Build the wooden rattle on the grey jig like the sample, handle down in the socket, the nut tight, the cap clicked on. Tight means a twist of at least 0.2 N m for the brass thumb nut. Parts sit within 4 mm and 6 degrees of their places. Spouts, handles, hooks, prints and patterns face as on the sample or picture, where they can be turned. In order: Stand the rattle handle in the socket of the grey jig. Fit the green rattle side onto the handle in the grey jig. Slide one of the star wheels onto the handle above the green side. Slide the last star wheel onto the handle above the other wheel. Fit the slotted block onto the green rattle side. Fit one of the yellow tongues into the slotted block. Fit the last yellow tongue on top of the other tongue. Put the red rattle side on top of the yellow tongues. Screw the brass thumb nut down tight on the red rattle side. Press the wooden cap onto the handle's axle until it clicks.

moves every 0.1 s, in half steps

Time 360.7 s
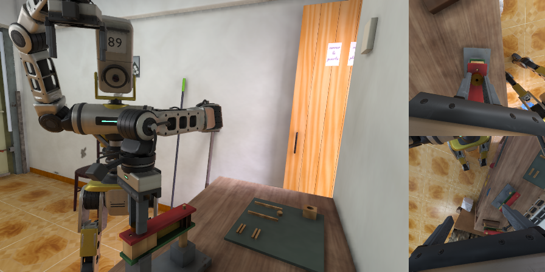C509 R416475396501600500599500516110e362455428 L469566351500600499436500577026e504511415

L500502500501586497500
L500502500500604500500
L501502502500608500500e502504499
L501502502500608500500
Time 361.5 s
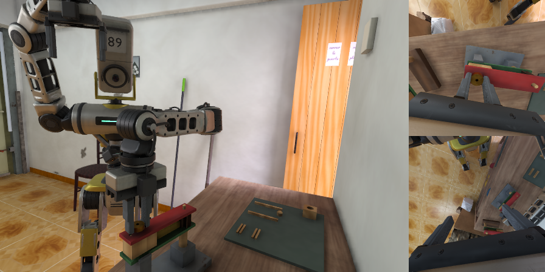C509 R416475396501600500599499516110e362455428 L469566352500600500576500565026e504514415

L502502499499608498500e500500500
L500502500499608498500
L500502500500608500500
L502502499500608500500
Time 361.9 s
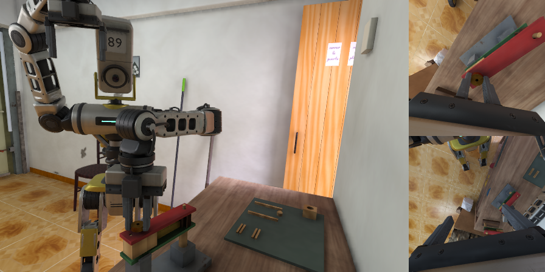C509 R416475396501600500599500516110e362455428 L469566352500600500599500489026e504514414

L501502497498608501500e504500503
L499502498498608501500
L500502500498610501500
L500502500500610500500
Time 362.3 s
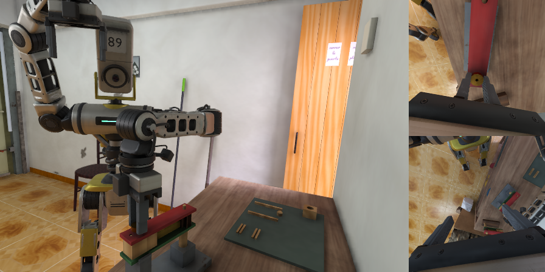C509 R416475396501600500599500516110e362455428 L469566352500600500560500420026e504515414

L500502500500608500500e500498500
L500502500500608500500
L499502498500608500500
L499502498500608500500
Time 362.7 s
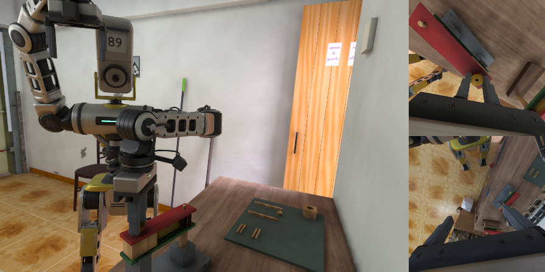C509 R416475396501600500599500516110e362455428 L469566352500600500482500402026e504516414

L499502498500608500500e501500502
L500502500500608500500
L500500500500608500500
L499502498500608500500
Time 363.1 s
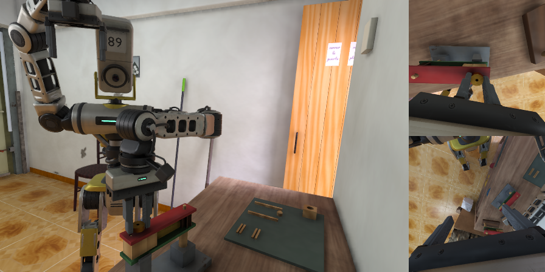C509 R416475396501600500599499516110e361455428 L469566352500600500416500446026e504516414

L499502498500608500500e501500502
L500500500500608500500
L500500500500602500500
L500500500500564500500
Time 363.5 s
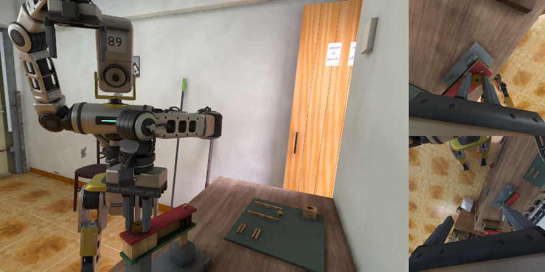C509 R416475396501600500599499516110e361455428 L469566352500600500403500523026e504517414

L500500500500522500500
hold
hold
L500500500500496500511
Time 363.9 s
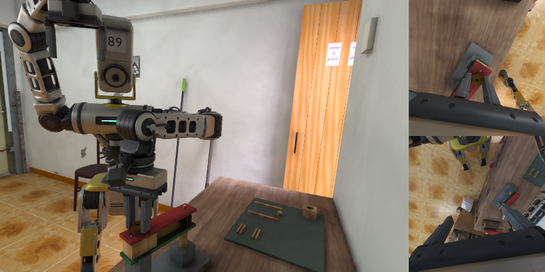C509 R416475396501600500599499516110e361455428 L469566352500600500405500533026e504517414

L500500500500486500500
L500500500500450500500e501494502
L500500500500412500500
L500498500500394500500
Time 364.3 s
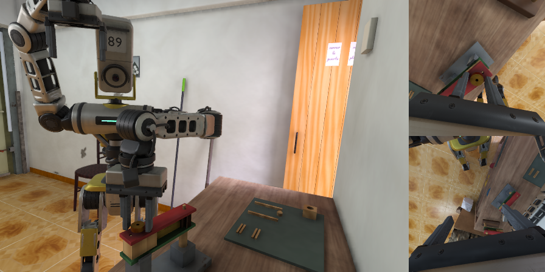C509 R416475396501600500599500516110e361455428 L469566352500600500400500496037e504516414

L499500498500390500500e497494499
L499500498500388500500
L500498500500388500500
L500500500500390500500
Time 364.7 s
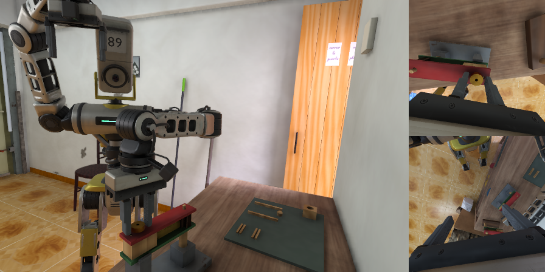C509 R416475396500600500599500516110e362455428 L469566351500600500436500423037e504516414

L500500500500390500500e501494502
L500500500500388500500
L500500500500388500500
L501502502500390500500e500494500
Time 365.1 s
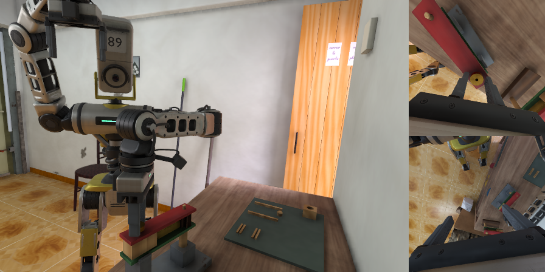C509 R416475396501600500599500516110e362455428 L469566351500600500515500401037e504515414

L500500500500390500500
L500498500500390500500
L500500500500390500500
L500500500500388500500e500496500
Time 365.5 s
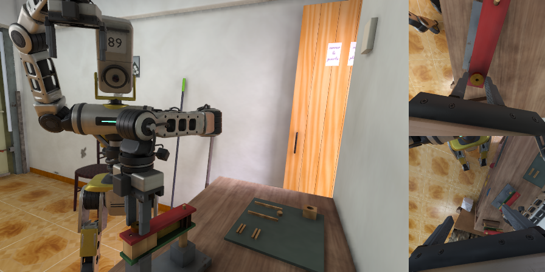C509 R416475396501600500599500516110e362455428 L469566352500600500584500445037e504515414

L500500500500388500500
L500500500500390500500
L500500500500390500500e498492501
L500500500500390500500
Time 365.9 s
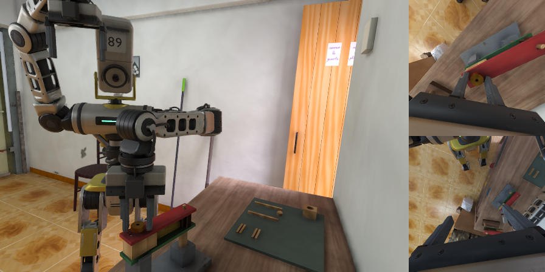C509 R416475396501600500599499516110e362455428 L469566352500600500597500526037e504514414

L500500500498390501500
L500500500500388500500
L500500500500388500500e501496502
L500500500500390500500
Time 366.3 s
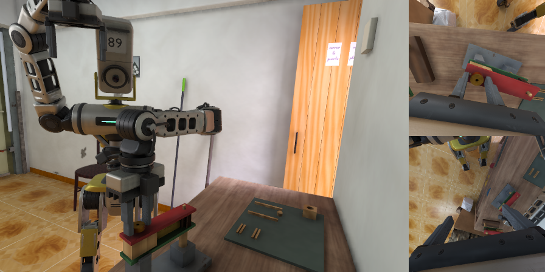C509 R417475396500600500599500516110e362455428 L469566351500600500545500589037e504513414

L500500500500390500500e502494504
L500502500500390500500
L500500500500396500500
L500500500500436500500
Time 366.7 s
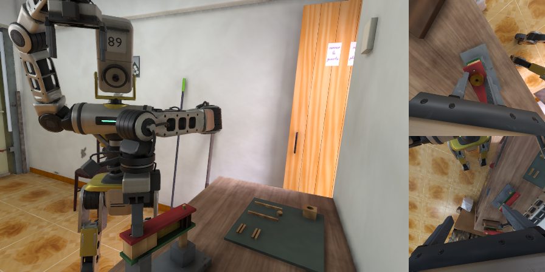C509 R416475396501600500599500516110e361455428 L469566352500600500465500594037e504513414

L500500500498478501500
hold
L500500500500500500500
hold
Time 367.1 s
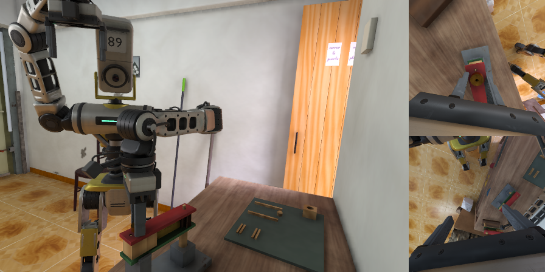C509 R416475396501600500599500516110e361455428 L469566351500600500456500590037e504513415

L500500500500502500480
L500500500500504500500
L500500500500512500500e498492501
L500500500500550500500
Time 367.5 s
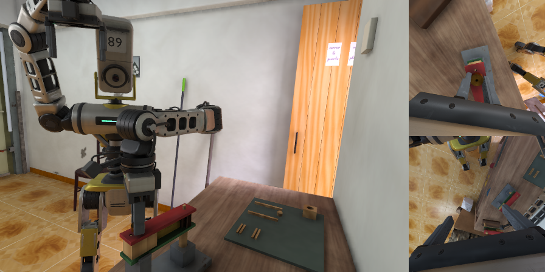C509 R416475396501600500599500516110e362455428 L469566351500600500460500592026e504512415

L500500500500590500500
L500500500500608500500
L500500500500610500500e500500500
L500500500500610500500
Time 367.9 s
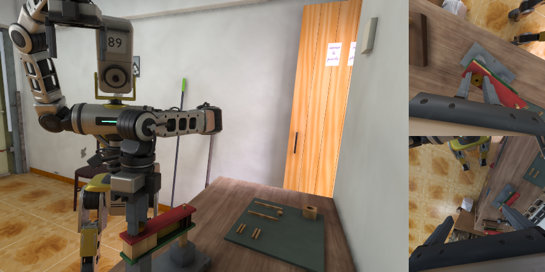C509 R417475396500600500599500516110e362455428 L469566352500600500533500594026e504513415

L500500500500612500500
L500500500500612500500
L500500500500610500500e500500500
L500500500500610500500
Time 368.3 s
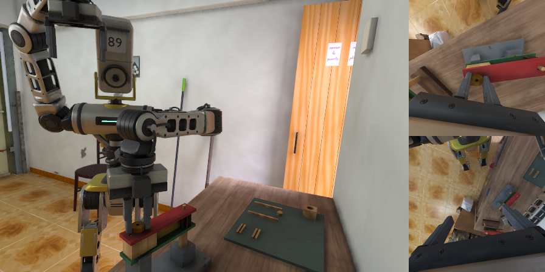C509 R416475396501600500599500516110e362455428 L469566352500600500592500538026e504514415

L500500500499612498500
L500500500499612498500
L500500500500610500500e500500500
L502500499500610500500
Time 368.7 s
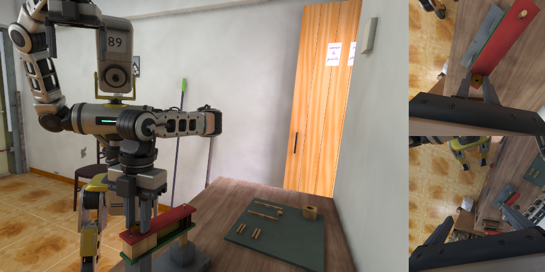C509 R416475396501600500599499516110e362455428 L469566352500600500590500456026e504515414

L500500500500612500500
L500500500500612500500e500500500
L500500500500610500500
L500500500500610500500
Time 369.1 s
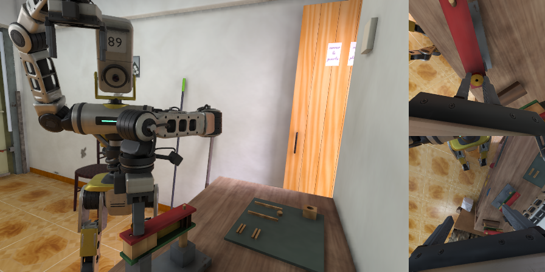C509 R417475396501600500599500516110e362455428 L469566352500600500527500404026e504515414

L500500500500612500500
L500500500500612500500e501498502
L500500500500610500500
L500500500500610500500
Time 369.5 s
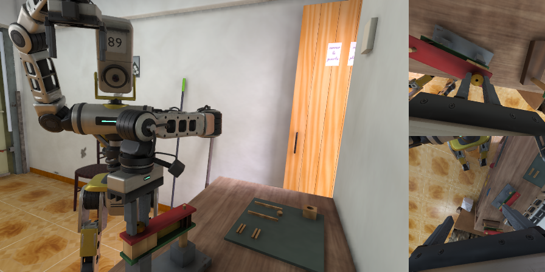C509 R416475396501600500599499516110e362455428 L469567352500600500446500416026e504516414

L500500500500612500500
L500500500500612500500e500498500
L500500500500612500500
L500500500500610500500
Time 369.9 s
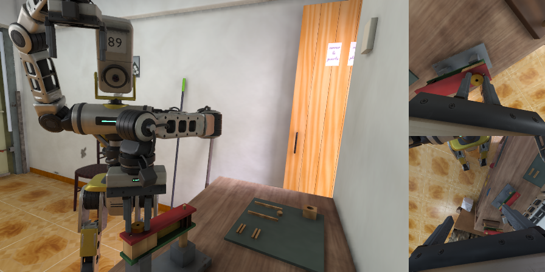C509 R416475396501600500599500516110e362455428 L469567352500600500401500484026e504516414

L500500500500602500500
L500500500500564500500
L500500500500524500500
Le501492502
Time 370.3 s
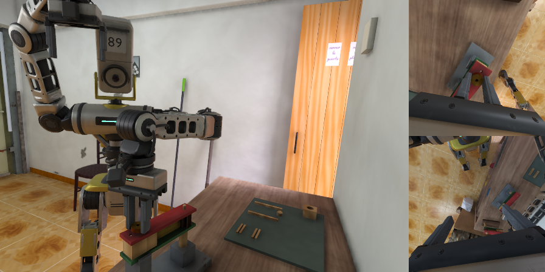C509 R416475396501600500599500516110e362455428 L469567351500600500406500534026e504517414

hold
hold
L500500500500496500511
L500500500500486500500
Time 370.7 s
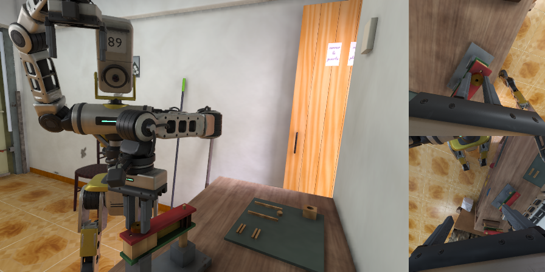C509 R416475396501600500599500516110e362455428 L469567352500600500405500533037e504516414

L500500500500450500500
L500500500500410500500
L500500500500392500500e501496502
L500500500500390500500
